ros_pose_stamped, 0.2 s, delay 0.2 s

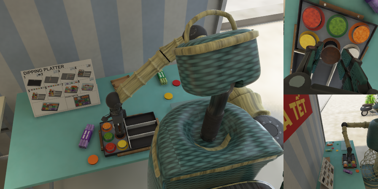R 523 240 892, 0 0 -100, 100 3 0, 47. Base. Camera -292 244 2039, 66 -12 -74, -21 -98 -3
pose: {position: {x: 0.5230, y: 0.2396, z: 0.8921}, orientation: {x: -0.697, y: -0.717, z: -0.001, w: 0.001}}
gripper: {position: 0.0469}
base: {forward: 0.0000, left: 0.0000, turn_left: 0.000}

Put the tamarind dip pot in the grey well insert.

pose: {position: {x: 0.5217, y: 0.2399, z: 0.8751}, orientation: {x: -0.697, y: -0.717, z: -0.003, w: 0.004}}
gripper: {position: 0.0432}
base: {forward: 0.0000, left: 0.0000, turn_left: -0.001}
